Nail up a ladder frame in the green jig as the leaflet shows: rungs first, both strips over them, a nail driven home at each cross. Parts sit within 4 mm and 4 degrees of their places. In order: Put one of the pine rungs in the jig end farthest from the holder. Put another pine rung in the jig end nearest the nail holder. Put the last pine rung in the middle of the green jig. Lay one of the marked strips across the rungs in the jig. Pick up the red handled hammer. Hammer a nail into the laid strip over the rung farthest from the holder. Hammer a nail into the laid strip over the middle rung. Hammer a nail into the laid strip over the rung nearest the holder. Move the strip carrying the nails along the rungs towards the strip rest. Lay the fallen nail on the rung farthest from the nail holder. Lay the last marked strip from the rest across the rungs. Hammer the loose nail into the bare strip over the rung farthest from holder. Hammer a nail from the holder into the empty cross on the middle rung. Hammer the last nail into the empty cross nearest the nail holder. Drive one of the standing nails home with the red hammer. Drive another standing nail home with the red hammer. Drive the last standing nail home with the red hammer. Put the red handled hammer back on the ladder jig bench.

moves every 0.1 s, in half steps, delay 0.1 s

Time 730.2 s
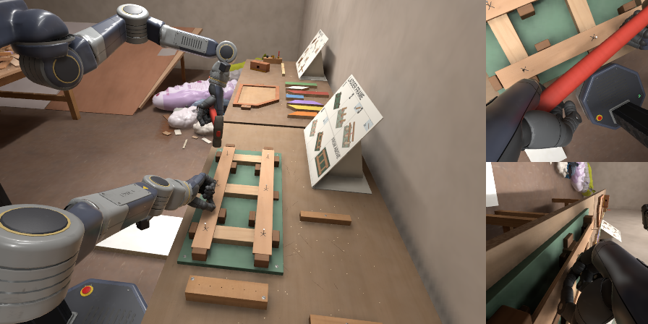C533 R484635400572567518475500597000t517541607i519552608m507543574r490540566l479539560e446563297 L463600459419552471443420516000t535435602i521458564m506460564r490463560l478466557e415534491

Rt501505496i501493496r500500497l501500497
Rm500500497r500500497 Lm499499498
Ri501494497m500500497r500500497l501501497
Rm500500497r500500497
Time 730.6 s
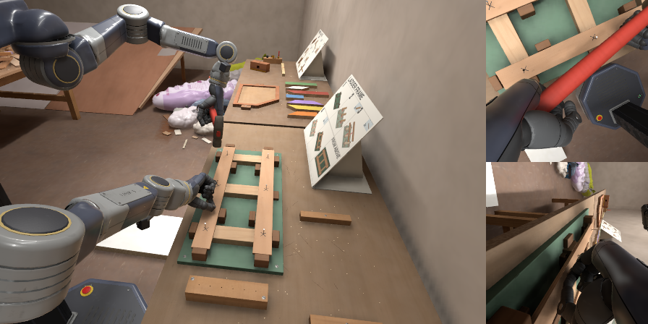C533 R485635400572567519475500597000t517540606i519551607m507544570r490540562l479539557e446563297 L464600459419552471443419516000t535435602i520458564m506460564r490463560l478466557e415534491

Rm500500497r500500497l500500498 L496504499500500497500
Rm500500497r500500497l500500498 L482596507530490492500i500500495l499493491
Rm500500497l500500498 L459710519568478484500e493538510
Rm500500497r500501498l500501498 L473624508535490489500e494520506
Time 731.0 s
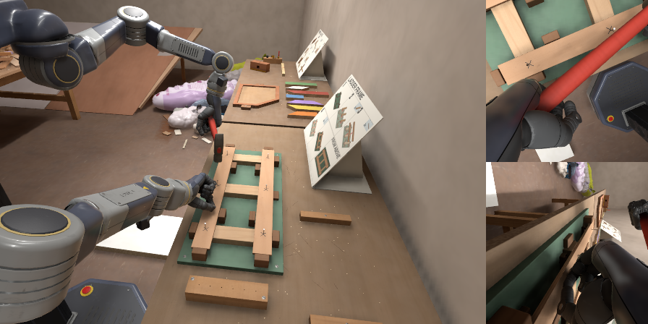C533 R485635400572567519475500597000t517540606i519551607m507544566r490540559l479540553e446563297 L461616461422559477440420498000t535435602i520458563m505460564r490463560l478466557e414535491

Rm500500497r500501498 L515406484462510499500e493490502
Rt501505498i501495498m500501498l500501498 L525354485451514505500i501498497
Rt500501500i500499500r499501499l500501499 L494524500508498494500r499493492e499504501
Rt500501499m499500502r499501501l500500501 L466664515555484489500l500493490e508520500
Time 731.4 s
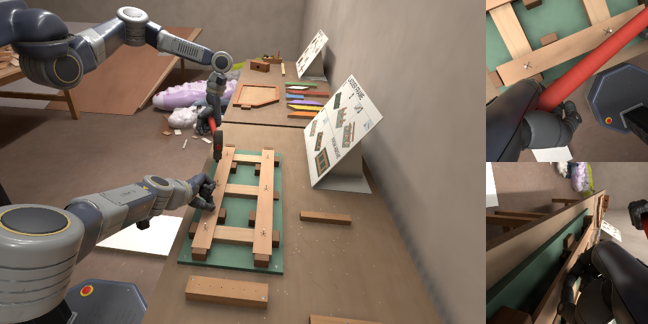C533 R484635400572567519475500597000t517540606i519551607m507544563r490541557l478541551e446563297 L462611460422557474440420506000t535435602i521459563m505460564r490463560l478466558e414536492

Rm499500503r500501502l500499502 L489534503508498497500e499506501
Rt501502498i501498499m500500504r500500503l501499503 L531342482444514507500i500498498e494486500
Rt501505497i501496498m500500502r500500501l501500501 L518408490470508502500i500498497e499488499
Rt501506498i501495498m500500499r500501499l500501499 L478612509538490489500i500498497r499493493e506514500
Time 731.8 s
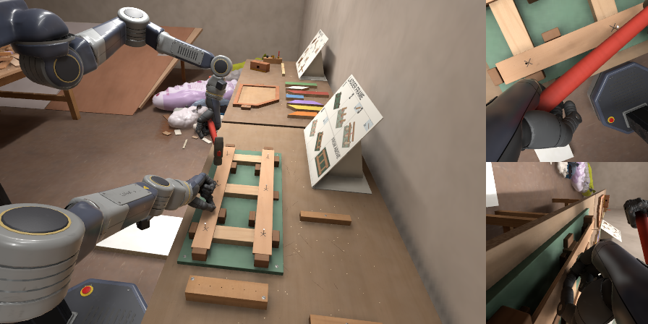C533 R485635400572567518475500597000t518540605i520551607m506544567r490542559l479540554e446563297 L463609460422556472440420507000t535435602i521459563m505460564r490463560l478466557e414536491

Rt501506498i501494498m500500497r500501498l500501498 L468638513544488492500
Rr500501498 L507446493479506502500i500498498m501498499
Rm500501498r500501498l500500499 L529340484446514507500i500497498e494486500
Rt501506497 L504476493494502497500e501492499
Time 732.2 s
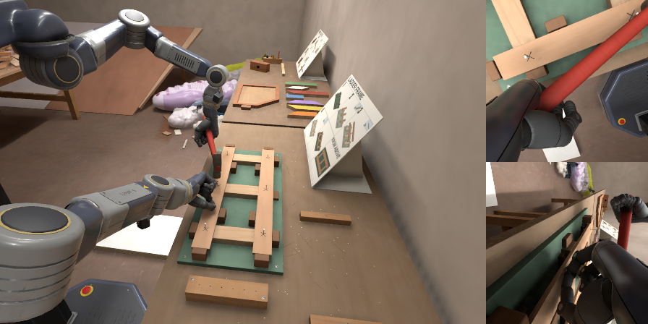C533 R485634400572567519476499597000t518540606i521550607m506544564r490543557l478541552e446563297 L461615461423558474440420502000t535435602i521458564m506459564r490463560l478466557e414538492

Rt501503498i499498498m500501498r500501498l500501498 L468660513555486489500m500499498e514516497
Rt500501499i498500499m500500501r500499500l501500500 L479588508527492495500e506512500
Ri499500500m500499503r500499502l501499502 L521380484456512505500e493490502
Rm500499504r500499503l501499503 L525362485455514507500e492484500
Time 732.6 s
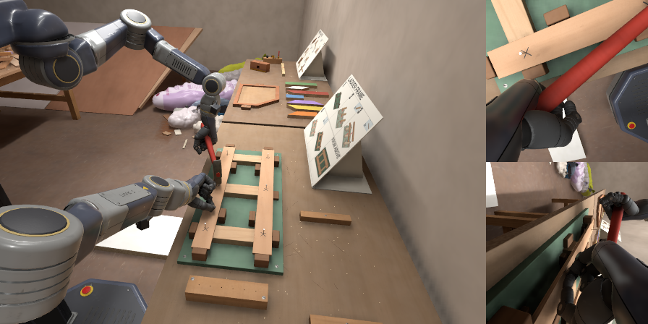C533 R484635400572567519476499597000t517539606i520550606m506545563r490543556l478542551e446563296 L460624462424561478439421493000t535435602i521457564m506459565r490463560l478466557e415538492

Rt500503499i500499500m500499503r500499503l500499503 L492542500514496494500l499493490e500502500
Rt501505498i501496499l500500501 L465668516555484489500i500499497m499500497e517522497
Rt501506497i501495498m500500499r500500499l500500499 L490534502508498497500e503506500
Rm500500497r500501498l500501498 L528344482446514507500e490484502
